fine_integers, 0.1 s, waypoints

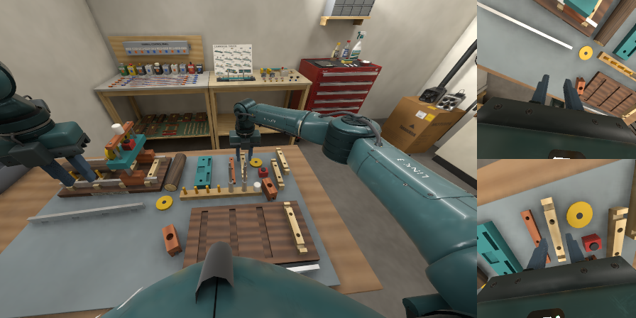R 595 -80 73, 0 0 -100, -6 -100 0, 36. L 379 321 242, 0 0 -100, 23 -97 0, 30. Base. Camera 112 -8 511, 73 -7 -67, -10 -100 0
59466,-7961,7310,31397,-865,48,3602,37853,32103,24169,-31164,-3666,58,2958,0,0,0

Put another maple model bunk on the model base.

59466,-7961,4810,31399,-868,51,3602,37821,32171,24135,-31056,-3659,20,2958,-7,-29,-4
